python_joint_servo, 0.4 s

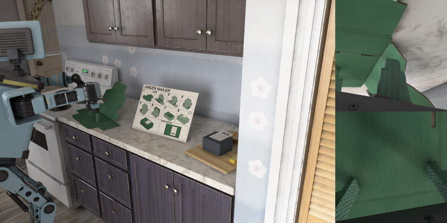R joints 114 9 -105 80 -86 76 -110, 514 -5 15, 1 0 -100, 1 -100 0, 100. L joints 96 50 -74 82 -76 62 -62, 610 242 74, 25 -57 -78, 97 14 21, 0. Torso joints 445. Base. Camera -256 -1856 765, 57 74 -35, 78 -62 -3
right.servo_j([1.996, 0.156, -1.825, 1.392, -1.493, 1.333, -1.928])
right.gripper.move(0.100)
left.servo_j([1.676, 0.874, -1.285, 1.426, -1.323, 1.086, -1.080])
left.gripper.move(0.000)
torso.move(0.445)
base.move(0.000, 0.000, 0.000)

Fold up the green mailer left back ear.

right.servo_j([1.977, 0.149, -1.839, 1.376, -1.509, 1.314, -1.933])
right.gripper.move(0.101)
left.servo_j([1.616, 0.726, -1.220, 1.122, -1.264, 1.004, -1.281])
